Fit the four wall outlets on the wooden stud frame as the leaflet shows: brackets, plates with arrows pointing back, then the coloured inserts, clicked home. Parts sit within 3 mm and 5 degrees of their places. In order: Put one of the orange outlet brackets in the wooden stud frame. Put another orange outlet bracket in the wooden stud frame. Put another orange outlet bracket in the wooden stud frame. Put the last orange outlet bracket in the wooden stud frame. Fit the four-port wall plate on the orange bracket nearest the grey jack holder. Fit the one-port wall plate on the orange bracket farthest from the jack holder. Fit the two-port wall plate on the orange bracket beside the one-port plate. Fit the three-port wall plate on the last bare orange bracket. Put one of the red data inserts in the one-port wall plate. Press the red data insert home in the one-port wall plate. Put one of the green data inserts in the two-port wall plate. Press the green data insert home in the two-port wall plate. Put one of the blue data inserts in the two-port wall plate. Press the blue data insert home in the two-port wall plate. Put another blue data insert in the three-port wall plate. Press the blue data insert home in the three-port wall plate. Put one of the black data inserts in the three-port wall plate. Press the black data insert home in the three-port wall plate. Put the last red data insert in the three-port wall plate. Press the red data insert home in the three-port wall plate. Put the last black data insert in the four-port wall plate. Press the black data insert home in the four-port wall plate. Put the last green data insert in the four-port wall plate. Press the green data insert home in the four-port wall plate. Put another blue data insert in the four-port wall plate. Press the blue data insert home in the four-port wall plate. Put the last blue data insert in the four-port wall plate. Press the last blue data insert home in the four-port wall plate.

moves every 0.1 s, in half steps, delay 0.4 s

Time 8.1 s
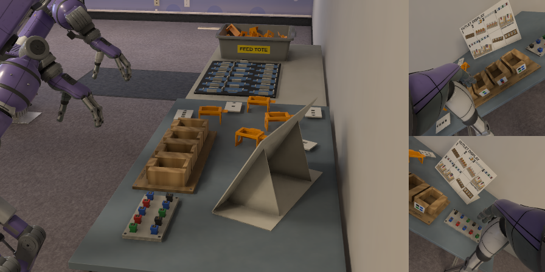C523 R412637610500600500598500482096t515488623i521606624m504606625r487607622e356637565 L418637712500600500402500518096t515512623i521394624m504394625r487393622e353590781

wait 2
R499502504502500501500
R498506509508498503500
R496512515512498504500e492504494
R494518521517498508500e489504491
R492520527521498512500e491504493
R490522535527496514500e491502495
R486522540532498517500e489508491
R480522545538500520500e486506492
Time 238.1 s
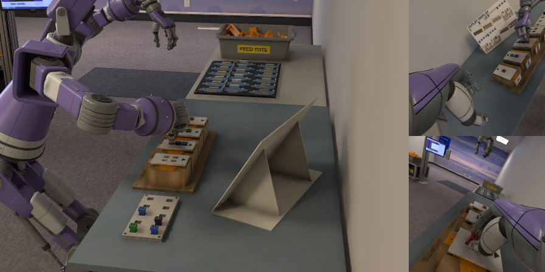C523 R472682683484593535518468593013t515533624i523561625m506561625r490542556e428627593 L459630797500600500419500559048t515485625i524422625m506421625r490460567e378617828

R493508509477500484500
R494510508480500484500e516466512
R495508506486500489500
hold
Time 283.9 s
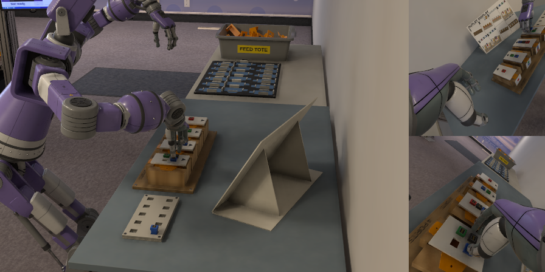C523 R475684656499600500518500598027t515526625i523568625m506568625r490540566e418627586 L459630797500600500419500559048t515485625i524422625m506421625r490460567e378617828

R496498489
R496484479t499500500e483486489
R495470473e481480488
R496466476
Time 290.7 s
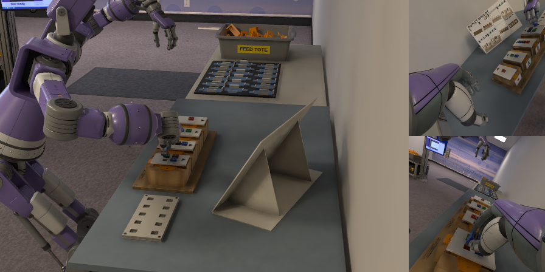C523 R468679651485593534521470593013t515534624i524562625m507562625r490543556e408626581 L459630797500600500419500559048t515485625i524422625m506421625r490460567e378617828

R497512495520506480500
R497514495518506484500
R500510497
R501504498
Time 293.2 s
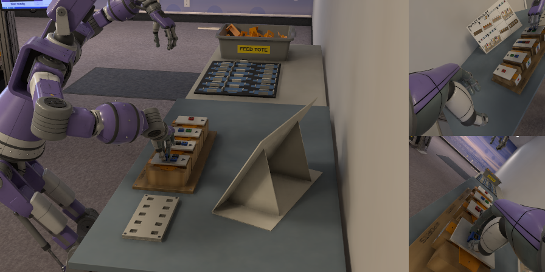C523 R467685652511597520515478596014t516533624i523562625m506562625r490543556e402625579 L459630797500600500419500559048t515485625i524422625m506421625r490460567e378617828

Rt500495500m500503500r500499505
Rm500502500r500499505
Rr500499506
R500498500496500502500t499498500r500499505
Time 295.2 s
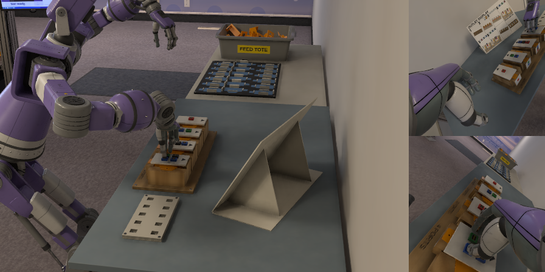C523 R468684657500600499518501598027t515525624i524567625m506568625r490540566e414625583 L459630797500600500419500559048t515485625i524422625m506421625r490460567e378617828

R497476485
hold
hold
hold
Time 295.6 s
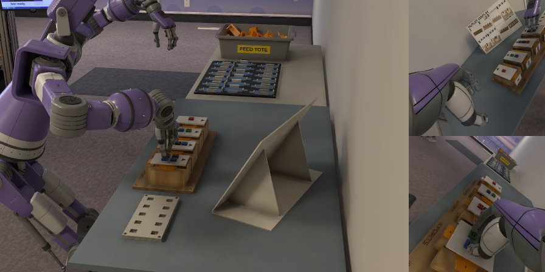C523 R468681654500600499518501598027t515526624i524567625m506568625r490540566e411624582 L459630797500600500419500559048t515485625i524422625m506421625r490460567e379617828

R496472499500502500500t500497500i500504500m500504500
R487444495500506500500t500491500i500509500m500509500
R470432487500514500500t500489500i500511500m500511500
R453442479500522500500
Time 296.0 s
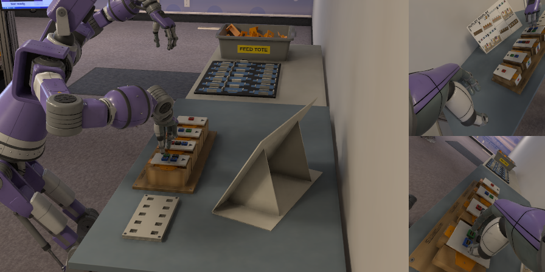C523 R467678652500600500518500598027t515526624i524567625m506568625r490540566e409623581 L459630797500600500419500559048t515485625i524422625m506421625r490460567e379617828

R443448473500528500500
R441454472500530500500
R441454472502530501500
R444456474502528501500
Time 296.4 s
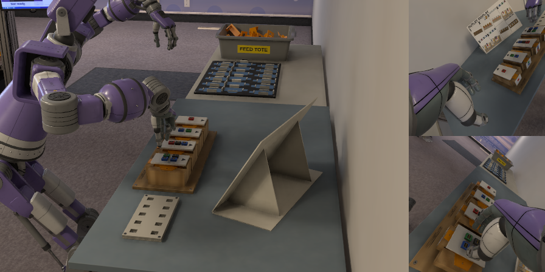C523 R464670651500600499523501597042t515518624i524576625m506576625r490540566e406621580 L459630797500600500419500559048t515485625i524422625m506421625r490460567e379617828

R464472482
R485490493499506502500
hold
hold
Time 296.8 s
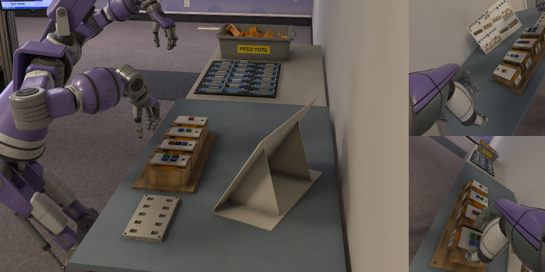C523 R452659645500600500542500591050t515514624i524579625m506579625r490540566e388617576 L459630797500600500419500559048t515485625i524422625m506421625r490460567e379617828

hold
hold
hold
hold
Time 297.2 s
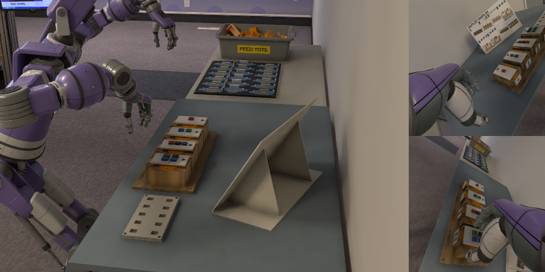C523 R448656643500600499549501587050t515514624i524579625m506579625r490540566e381616575 L459630797500600500419500559048t515485625i524422625m506421625r490460567e378617828

hold
hold
hold
hold
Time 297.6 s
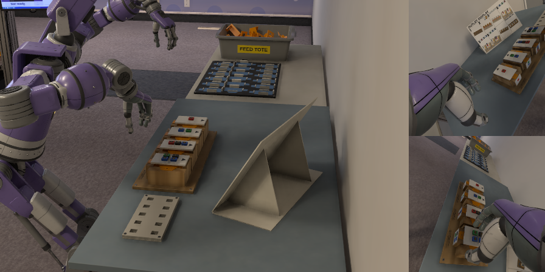C523 R448656643500600499549501587050t515514624i524579625m506579625r490540566e381616575 L459630797500600500419500559048t515485625i524422625m506421625r490460567e379617828

hold
hold
hold
hold
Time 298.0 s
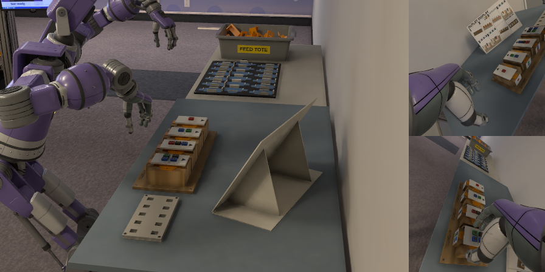C523 R448656643500600499549501587050t515514624i524579625m506579625r490540566e381616575 L459630797500600500419500559048t515485625i524422625m506421625r490460567e379617828

hold
hold
hold
hold
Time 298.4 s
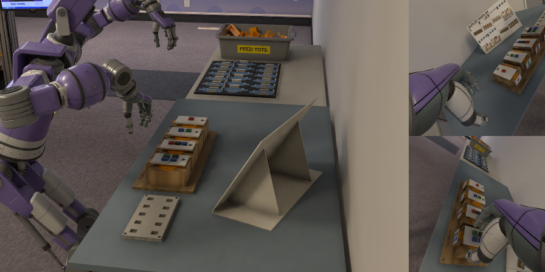C523 R448656643500600499549501587050t515514624i524579625m506579625r490540566e381616575 L459630797500600500419500559048t515485625i524422625m506421625r490460567e379617828

done
